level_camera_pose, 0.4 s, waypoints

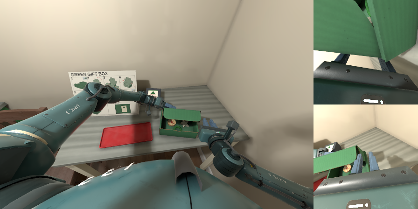R 242 408 291, 16 34 93, 98 3 -19, 20. L 96 501 460, 92 36 -15, -22 79 58, 77. Base. Head 12 45. Camera 1366, 0 71 71, 100 0 0
R561602323516534593598503481020 L524625365592536485478579558077 B500500500 E500500

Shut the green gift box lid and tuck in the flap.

R538601325515538591599502483050
